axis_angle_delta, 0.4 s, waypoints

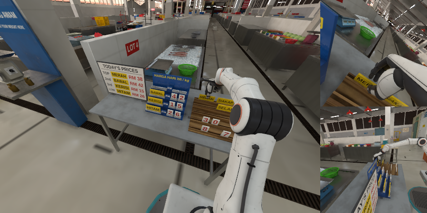R 844 61 115, 8 0 -100, 100 2 8, 20, tips 21 46 177, 34 87 178, 9 87 178, -14 57 94, -30 55 84. Base. Head 20 42. Camera 21 185 637, 70 26 -67, 34 -94 0

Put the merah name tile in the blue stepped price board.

position: 0.0 -0.1 -1.5; gripper: 0.6; thumb: 0.0 0.9 0.0; index: 0.0 -0.7 0.0; middle: 0.0 -0.8 0.0; ring: 0.0 0.0 0.0; little: 0.0 0.0 0.0
base: 0.0 0.0 0.0
head: -0.2 0.0
